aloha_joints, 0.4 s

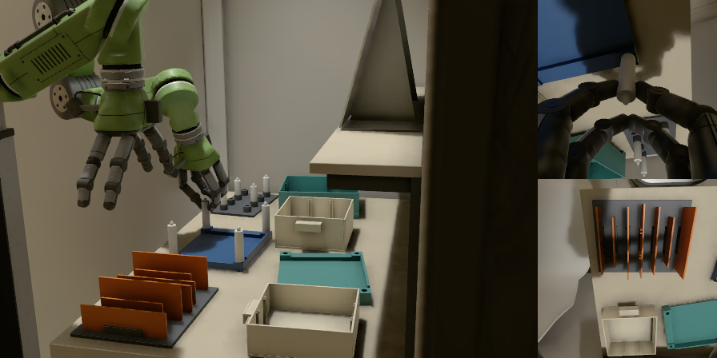R joints 8 -37 70 82 116 153 18, 391 -241 205, 0 0 -100, 0 100 0, 126, tips 18 -101 127, 18 102 129, -18 102 129, -18 -102 129. L joints -24 -17 13 105 114 127 135, 370 163 76, 13 33 -94, -94 35 -1, 8, tips 18 11 145, 18 -13 146, -18 -4 145, -18 6 146. Torso joints 812. Base. Camera 794 -1053 447, -23 94 -25, 97 23 -2
[-0.427, -0.295, 0.226, 1.834, 1.987, 2.214, 2.356, 0.07, 0.018, 0.011, 0.145, 0.018, -0.013, 0.146, -0.018, -0.004, 0.145, -0.018, 0.006, 0.146, 0.137, -0.643, 1.217, 1.427, 2.019, 2.670, 0.311, 1.00, 0.018, -0.101, 0.127, 0.018, 0.102, 0.129, -0.018, 0.102, 0.129, -0.018, -0.102, 0.129, 0.812, 0.000, 0.000, 0.000]

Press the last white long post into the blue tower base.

[-0.427, -0.283, 0.192, 1.809, 2.030, 2.150, 2.411, 0.00, 0.018, -0.013, 0.131, 0.018, 0.022, 0.124, -0.018, 0.031, 0.120, -0.018, -0.029, 0.121, 0.137, -0.638, 1.219, 1.419, 2.017, 2.672, 0.309, 1.00, 0.018, -0.102, 0.126, 0.018, 0.102, 0.128, -0.018, 0.102, 0.128, -0.018, -0.102, 0.128, 0.811, 0.000, 0.000, 0.000]
